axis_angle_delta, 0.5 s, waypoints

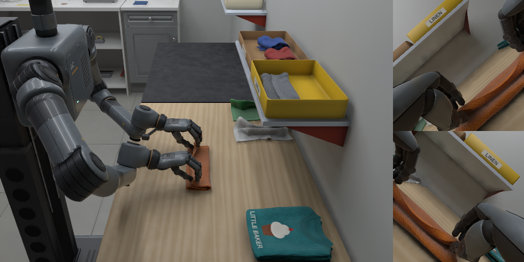R 480 -116 45, 55 -1 -83, 83 9 55, 9, tips 17 34 123, 25 60 125, 6 60 125, -14 60 121. L 486 76 44, 55 -1 -84, -83 12 -55, 11, tips 17 -33 123, 25 -61 125, 6 -61 124, -14 -61 121. Base. Camera 477 -1061 782, 1 86 -51, 100 -1 0

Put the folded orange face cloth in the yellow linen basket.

right position: -0.9 0.1 0.0; rotation: 0.01 1.00 0.04 11.9; gripper: 2.2; thumb: 0.0 -0.7 0.0; index: 0.1 0.6 0.0; middle: 0.0 0.6 0.0; ring: -0.1 0.6 0.0
left position: -1.2 -0.1 0.0; rotation: 0.01 1.00 0.00 11.8; gripper: 2.3; thumb: 0.0 0.6 0.0; index: 0.0 -0.5 0.0; middle: 0.0 -0.5 0.0; ring: 0.0 -0.5 0.0
base: 0.0 0.0 0.0
